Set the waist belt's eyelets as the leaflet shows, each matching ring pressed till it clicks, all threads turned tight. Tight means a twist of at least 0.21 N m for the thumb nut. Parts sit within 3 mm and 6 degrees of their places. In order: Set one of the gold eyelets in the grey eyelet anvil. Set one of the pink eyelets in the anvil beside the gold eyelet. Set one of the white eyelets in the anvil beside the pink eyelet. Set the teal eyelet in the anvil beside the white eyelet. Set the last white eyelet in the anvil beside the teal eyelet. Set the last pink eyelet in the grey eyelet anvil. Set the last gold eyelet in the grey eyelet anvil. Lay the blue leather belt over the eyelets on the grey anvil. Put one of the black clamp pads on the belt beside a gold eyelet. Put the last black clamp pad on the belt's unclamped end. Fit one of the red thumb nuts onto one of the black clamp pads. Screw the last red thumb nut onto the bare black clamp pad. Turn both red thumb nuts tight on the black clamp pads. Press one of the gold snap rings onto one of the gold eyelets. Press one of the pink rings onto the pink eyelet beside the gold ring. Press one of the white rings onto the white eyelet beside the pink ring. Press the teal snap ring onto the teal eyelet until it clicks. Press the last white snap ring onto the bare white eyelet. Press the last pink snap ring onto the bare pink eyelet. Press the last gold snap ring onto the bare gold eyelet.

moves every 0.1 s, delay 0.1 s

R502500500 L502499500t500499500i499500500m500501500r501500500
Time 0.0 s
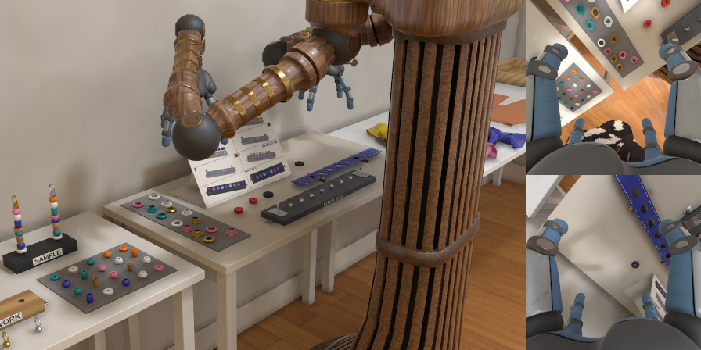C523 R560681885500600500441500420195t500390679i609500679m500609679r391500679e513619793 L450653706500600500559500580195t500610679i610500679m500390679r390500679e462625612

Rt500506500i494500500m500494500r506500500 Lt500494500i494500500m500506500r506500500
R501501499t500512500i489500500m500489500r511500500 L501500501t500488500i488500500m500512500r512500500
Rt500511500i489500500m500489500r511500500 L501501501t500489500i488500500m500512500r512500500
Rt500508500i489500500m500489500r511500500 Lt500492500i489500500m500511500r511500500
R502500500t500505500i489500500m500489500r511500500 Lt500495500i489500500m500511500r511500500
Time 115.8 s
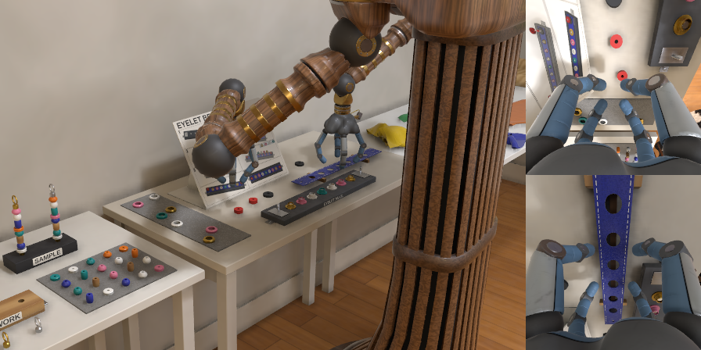C523 R572727844500600500504500400096t500442679i558500678m500558678r442500678e649592874 L476708752500600500600500503042t500531678i531500679m500470679r470500679e469651648

R500507498t500505500i496500500m500496500r504500500
R500504499i496500500
Rt500505500i496500500m500496500r504500500
R501500499t500505500i496500500m500496500r504500500
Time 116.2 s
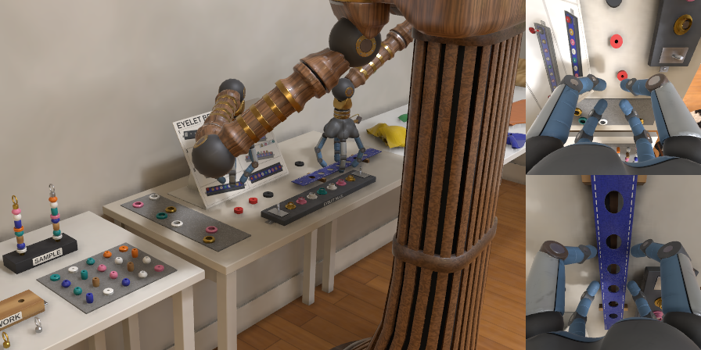C523 R571730844500600500504500400088t500447679i555500678m500555678r445500678e648595873 L476708751500600500600500503042t500531678i531500679m500470679r470500679e469651648

Rt500505500i496500500m500496500r504500500
Rt500499500i496500500m500496500r504500500
Rt500499500i501500500m500501500r504500500
Rt500503499i497500499m500497499
Rt500511498i487500497m500488497r512500497
Rt500516495i478500493m500478493r520500493
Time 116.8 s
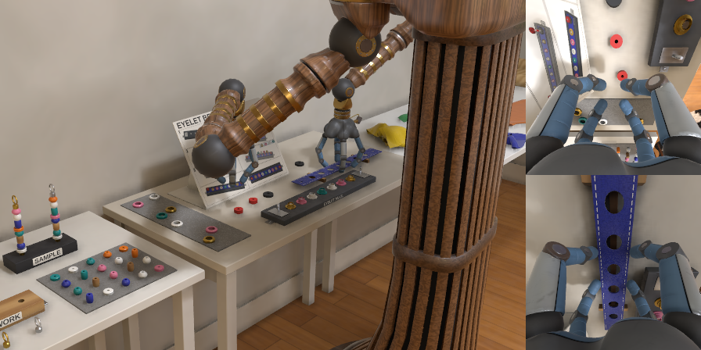C523 R571730844500600500504500400082t500450679i552500678m500552678r450500679e648595873 L476708751500600500600500503042t500531678i531500679m500470679r470500679e469651648

Rt500516494i476499492m499476492r523501491
Ri479498493m498479493r519502493
Rt500511497i486497496m497486496r513503496
Ri484497496m497485496r514503496
R500501499t500511497i483497495m497484495r515503495
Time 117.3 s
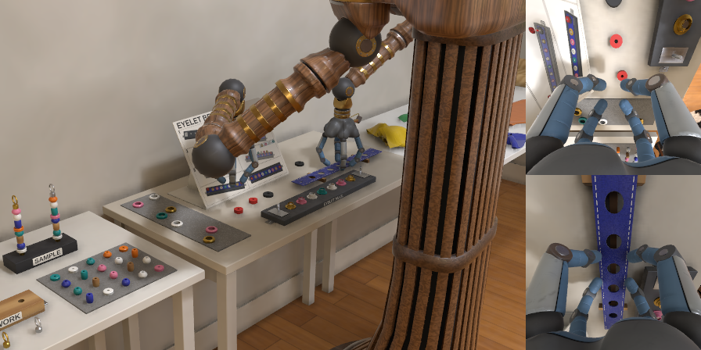C523 R571729844500600501504501400066t500458677i544503676m503543676r458497676e648595873 L476708751500600500600500503042t500531678i531500679m500470679r470500679e469651648

R500495499t500512496i482497494m497483494r517503494
R500487499
R500477496
R498472490
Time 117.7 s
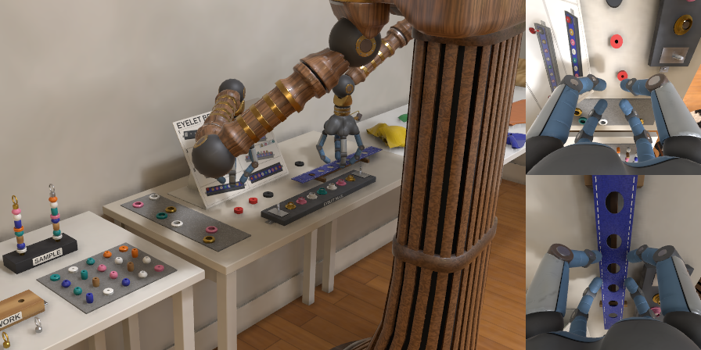C523 R571726844500600501504501400065t500458677i544503677m503543677r458497677e648593874 L475708752500600500600500503042t500531678i531500679m500470679r470500679e469651648

R494476478
R489482466
R486490457
R485497453
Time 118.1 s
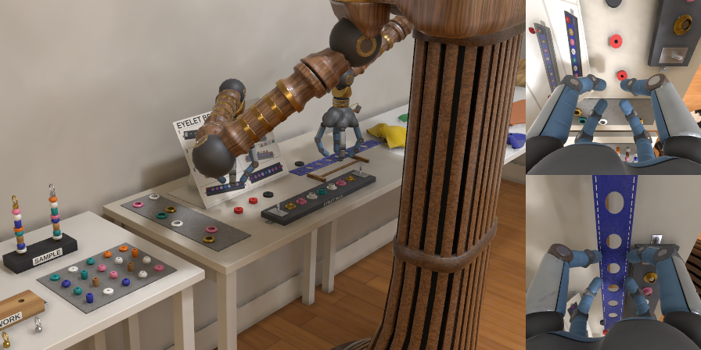C523 R568716833500600501504501400065t500458677i544503677m503543677r458497677e646589874 L476708751500600500600500503042t500531678i531500679m500470679r470500679e469651648

R485500452
R486500452
R486500452499500500500
R486501451
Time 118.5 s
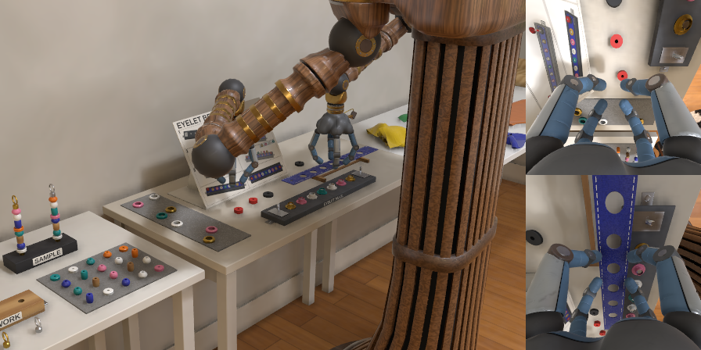C523 R561716812500600500504500400065t500458677i544503677m503543677r458497677e633600875 L475708751500600500600500503042t500531678i531500679m500470679r470500679e469651648

R486501452
R486500454
R487500459
R490501464
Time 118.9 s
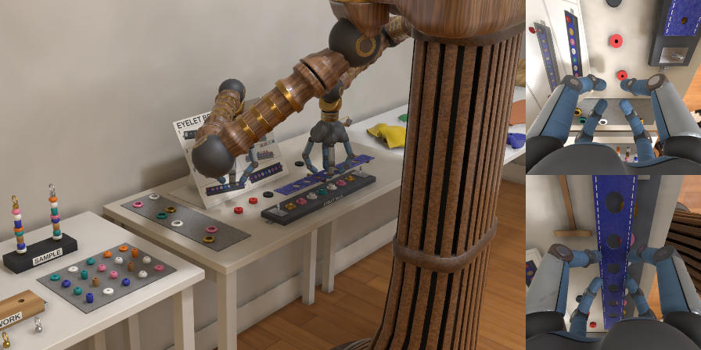C523 R554717792500600500504500400065t500458677i544503677m503543677r458497677e615613871 L475708751500600500600500503042t500531678i531500679m500470679r470500679e469651648

R492500470
R494500476
R496500483
R497500489
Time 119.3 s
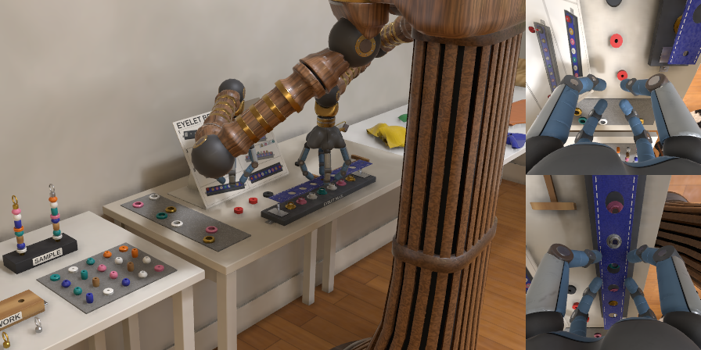C523 R551717780501600500504500400065t500458677i544503677m503543677r458497677e603621866 L475708751500600500600500503042t500531678i531500679m500470679r470500679e469651648

R499499495500500501500
R501499498
hold
hold
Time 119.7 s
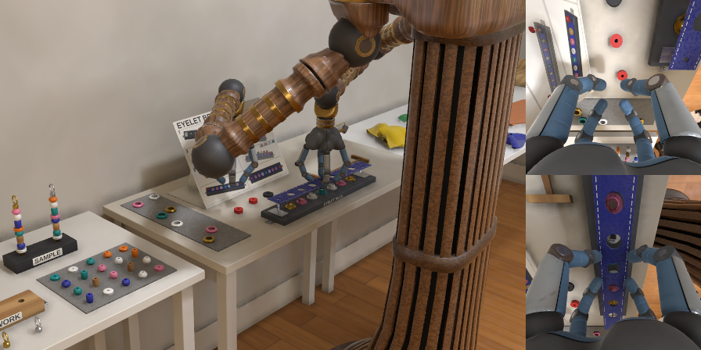C523 R550717778500600500504500400065t500458677i544503677m503543677r458497677e600623865 L475708751500600500600500503042t500531678i531500679m500470679r470500679e469651648

hold
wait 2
R500501500500499499500
R500503500
R500504500
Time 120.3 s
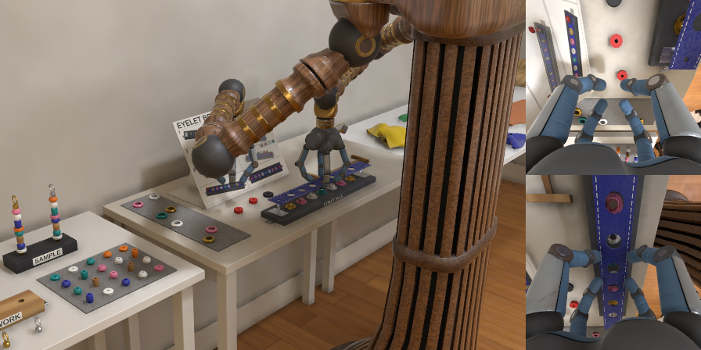C523 R550718778501600500505500400065t500458677i544503677m503543677r458497677e600623865 L475708751500600500600500503042t500531678i531500679m500470679r470500679e469651648

R501505500501500500500
R501504500
R501503500
R501503500
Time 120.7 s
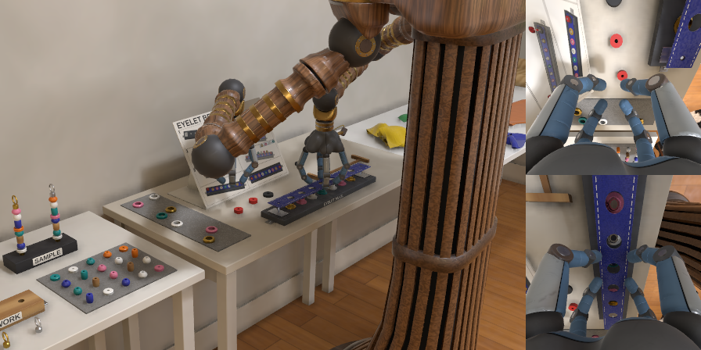C523 R550720778501600501505501400065t500458677i544503677m503543677r458497677e599624864 L475708751500600500600500503042t500531678i531500679m500470679r470500679e469651648

R501503500
R501502499
hold
hold
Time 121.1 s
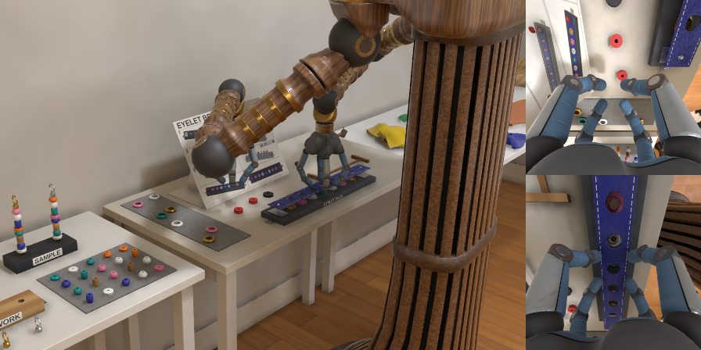C523 R550721778501600501505501400065t500458677i544503677m503543677r458497677e600625864 L475708751500600500600500503042t500531678i531500679m500470679r470500679e469651648

hold
R501502500
R501506500
R501508500
R501508500
